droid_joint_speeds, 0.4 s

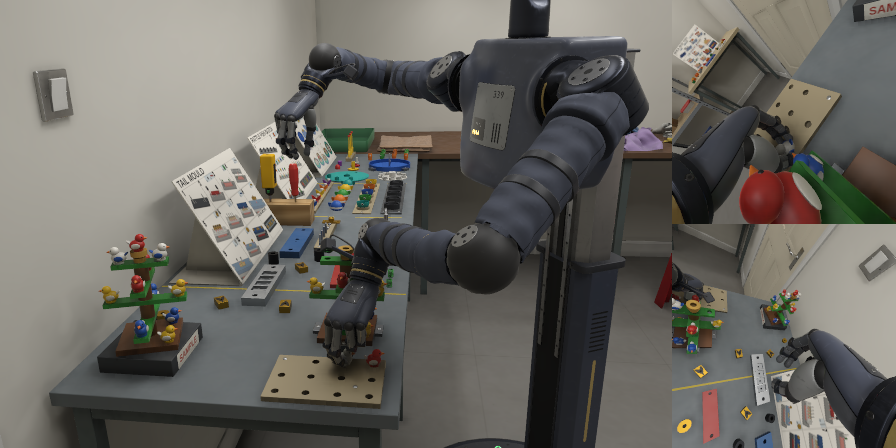R joints 41 88 -28 131 87 -65 16, 419 -300 1131, 0 0 -100, 88 47 0, 25, tips 15 27 125, 24 67 125, 6 67 125, -10 40 66, -22 39 59. L joints 55 21 -96 103 23 -103 126, 448 78 827, 0 0 -100, -77 -64 0, 15, tips 15 -30 124, 24 -61 125, 6 -61 126, -9 -40 61, -21 -40 55. Torso joints 771. Base. Camera 717 947 1374, -28 -91 -31, -95 30 -3

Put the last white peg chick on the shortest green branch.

[0.00, 0.00, 0.00, 0.00, 0.00, 0.00, 0.00, 0.74, 0.000, 0.000, 0.000, 0.000, 0.000, 0.000, 0.000, 0.000, 0.000, 0.000, 0.000, 0.000, 0.000, 0.000, 0.000, 0.04, 0.02, 0.03, 0.08, 0.03, -0.05, -0.04, 1.00, 0.001, -0.003, 0.000, 0.001, 0.002, 0.000, 0.000, 0.000, 0.000, -0.002, -0.002, -0.005, -0.002, -0.002, -0.006, 0.000, 0.000, 0.000, 0.000]
